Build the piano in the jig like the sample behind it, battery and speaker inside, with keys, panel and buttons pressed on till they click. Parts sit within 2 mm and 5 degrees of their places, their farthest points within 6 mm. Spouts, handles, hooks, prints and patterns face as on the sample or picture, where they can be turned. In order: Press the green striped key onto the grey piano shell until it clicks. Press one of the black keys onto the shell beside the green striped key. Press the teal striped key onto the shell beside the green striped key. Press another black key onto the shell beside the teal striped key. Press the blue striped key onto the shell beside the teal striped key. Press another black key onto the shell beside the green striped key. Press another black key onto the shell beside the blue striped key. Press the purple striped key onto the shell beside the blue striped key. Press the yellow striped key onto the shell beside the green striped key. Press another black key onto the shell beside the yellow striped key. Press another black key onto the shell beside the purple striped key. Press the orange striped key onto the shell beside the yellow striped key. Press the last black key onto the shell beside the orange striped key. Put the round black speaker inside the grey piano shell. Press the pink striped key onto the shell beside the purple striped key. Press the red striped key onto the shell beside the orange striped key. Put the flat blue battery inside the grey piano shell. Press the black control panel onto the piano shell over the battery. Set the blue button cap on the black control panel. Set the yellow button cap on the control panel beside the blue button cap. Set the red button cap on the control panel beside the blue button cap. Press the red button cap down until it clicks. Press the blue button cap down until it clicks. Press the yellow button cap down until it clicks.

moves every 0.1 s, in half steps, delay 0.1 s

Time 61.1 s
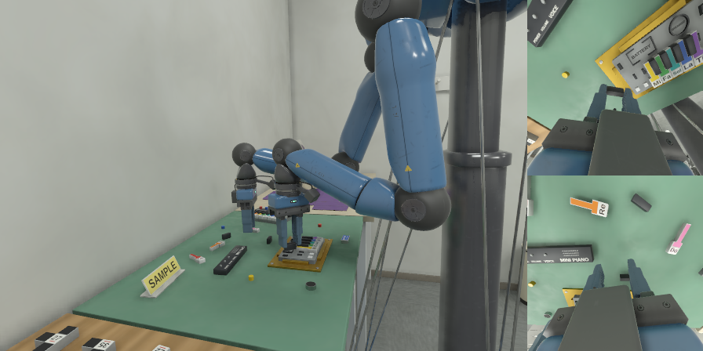C509 R483581494501600499522501597045e561536503 L514577447499600500596501529031e570542394

R423530564502576501500 L529520551502580500500
R450524541500550502500 L520518532502554500500
R474514521500526502500 L510512516500528500500
R491506506 L505504505500510500500
hold
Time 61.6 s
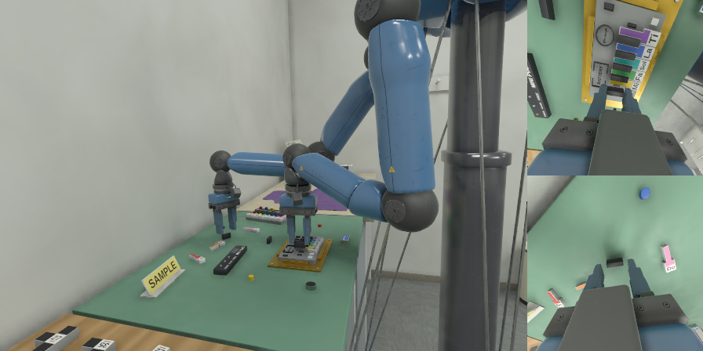C509 R465587509501600500574500568045e545527507 L521582459500600500594500466031e566542395

R500500498500500500500
hold
hold
R500504500 L500504500
R502506500 L501508498500502500500
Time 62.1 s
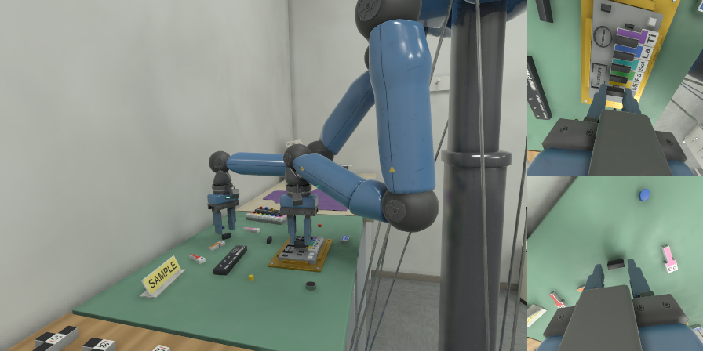C509 R465587509501600500574500567045e545527507 L521582459500600500594500465031e566542395

R502508500 L504510499
R502512500 L502512501
R502510500 L500512502
R500506500500500502477 L500510500
L500510500
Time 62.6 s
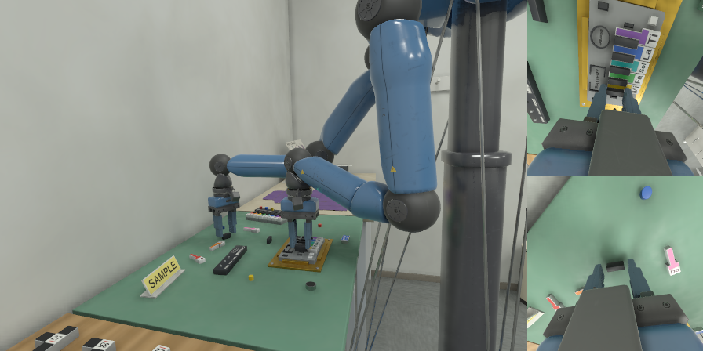C509 R465590509501600500574500567045e545527507 L522585459500600500593500464031e566542395

L500512500
L500516500
L500518500
hold
hold
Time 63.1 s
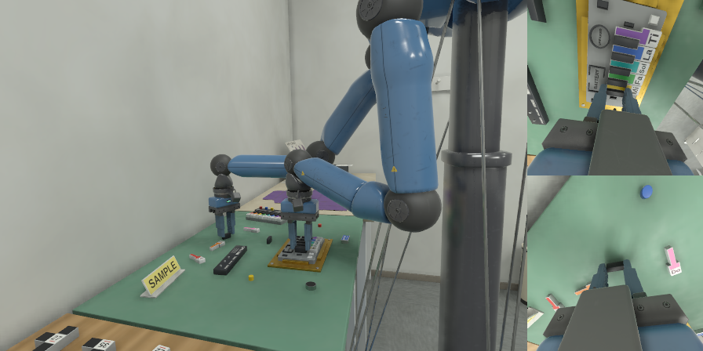C509 R465590509500600500574500567031e545527507 L522585459499600500593501464031e566542394

hold
hold
R497502503
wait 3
R499492502 L500510500500500498510
R499478502 L500504500500500498508
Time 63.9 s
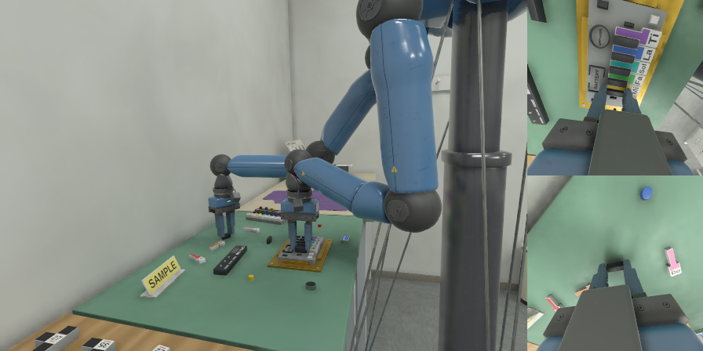C509 R465590509500600500574500567031e545527507 L522585459499600500593501464031e566542394

R498454500 L500502500
R500440500
R502452500
R500474500
L500500500
